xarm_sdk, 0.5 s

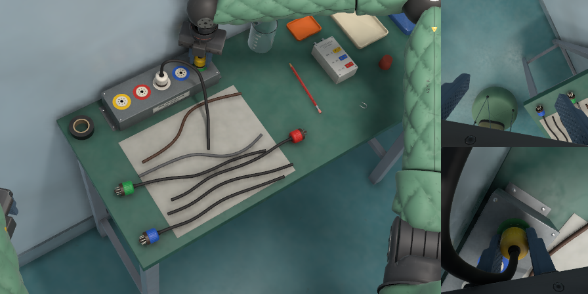R 643 -679 68, 0 1 -100, -100 0 0, 30. L 876 -34 318, 0 0 -100, 0 -100 0, 110. Camera 504 235 1424, 2 -45 -89, -97 -22 9
right.set_servo_cartesian([643.1, -678.9, 67.8, -179.9, 0.3, -89.8])
right.set_gripper_position(236)
left.set_servo_cartesian([876.0, -33.7, 318.3, -179.9, 0.1, 0.1])
left.set_gripper_position(850)

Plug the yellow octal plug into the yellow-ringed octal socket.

right.set_servo_cartesian([642.4, -678.2, 112.3, -179.9, 0.3, -89.8])
right.set_gripper_position(1)
left.set_servo_cartesian([874.6, -33.0, 319.5, -179.9, 0.1, 0.1])
